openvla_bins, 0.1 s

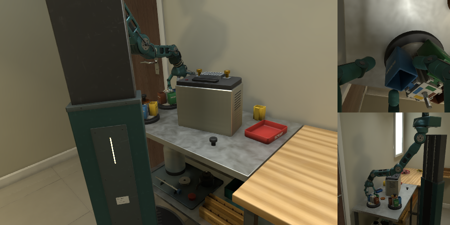R 49 -139 1399, -10 89 44, -87 13 -47, 66, tips 0 -41 152, 36 21 153, -36 21 153. Base. Camera 470, -9 -93 -36

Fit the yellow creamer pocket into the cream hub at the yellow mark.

127 118 124 128 128 128 113 128 128 128 128 128 128 128 128 128 128 128 128
